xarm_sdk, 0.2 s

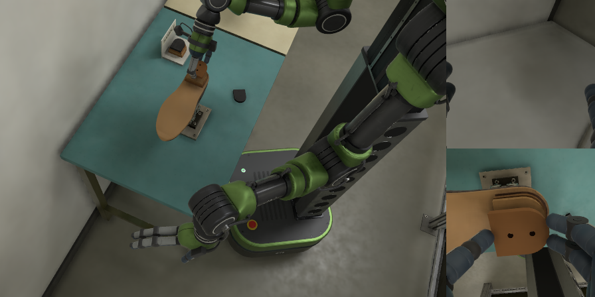R 408 -171 273, -1 -1 -100, -51 -86 1, 51, tips 0 -35 145, 12 33 146, -12 33 146. L 553 389 338, 67 1 -74, -72 22 -65, 126, tips 0 75 145, 12 -74 147, -12 -74 147. Base. Camera 550 600 1293, -16 -43 -89, -99 13 11
right.set_servo_cartesian([407.9, -171.1, 272.7, 179.3, 0.0, -30.8])
right.set_gripper_position(346)
right.move_thumb(0.0, -35.3, 144.7)
right.move_index(11.5, 33.1, 146.3)
right.move_middle(-11.5, 33.1, 146.2)
left.set_servo_cartesian([553.4, 388.8, 337.9, -138.5, 9.0, -99.1])
left.set_gripper_position(850)
left.move_thumb(0.0, 75.2, 145.4)
left.move_index(11.5, -74.1, 146.5)
left.move_middle(-11.5, -74.1, 146.5)
base.move(0.0, 0.0, 0.0)

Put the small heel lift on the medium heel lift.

right.set_servo_cartesian([408.4, -171.4, 270.3, 180.1, -0.7, -30.8])
right.set_gripper_position(245)
right.move_thumb(0.0, -31.0, 144.1)
right.move_index(11.5, 29.9, 145.8)
right.move_middle(-11.5, 30.1, 145.7)
left.set_servo_cartesian([553.8, 388.5, 337.8, -138.5, 9.0, -99.1])
